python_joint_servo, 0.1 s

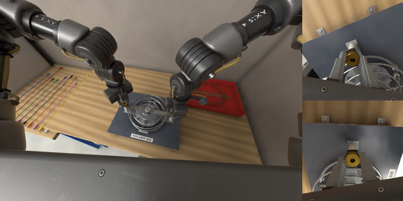R joints 120 8 -114 135 -56 8 119, 351 -90 153, 0 0 -100, -100 -8 0, 27. L joints 114 23 -110 132 -67 9 -118, 397 156 154, 1 0 -100, 70 -71 1, 25. Torso joints 748. Base. Head 3 55. Camera 122 4 583, 57 3 -82, 5 -100 0
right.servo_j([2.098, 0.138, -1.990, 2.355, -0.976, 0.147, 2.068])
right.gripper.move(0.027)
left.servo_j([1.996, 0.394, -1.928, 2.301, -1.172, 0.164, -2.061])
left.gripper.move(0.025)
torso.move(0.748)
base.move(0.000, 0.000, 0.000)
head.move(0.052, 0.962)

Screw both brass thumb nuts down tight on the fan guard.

right.servo_j([2.107, 0.135, -1.998, 2.354, -0.965, 0.151, 2.521])
right.gripper.move(0.038)
left.servo_j([1.991, 0.393, -1.924, 2.303, -1.178, 0.163, -2.513])
left.gripper.move(0.037)
